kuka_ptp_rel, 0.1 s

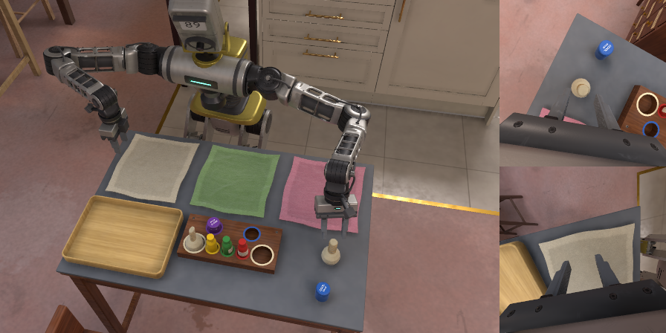R joints 108 62 -95 129 -77 93 -29, 331 -219 116, 0 0 -100, -99 -11 0, 46. L joints 59 80 -43 87 76 -88 24, 459 539 121, 32 12 -94, 35 -94 0, 44. Torso joints 307. Base. Camera 1197 575 1300, -59 -23 -77, -32 95 -3

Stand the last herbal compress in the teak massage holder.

L: PTP_REL {A1 -0.44, A2 0.11, A3 -0.14, A4 0.07, A5 0.05, A6 0.57, A7 0.09}
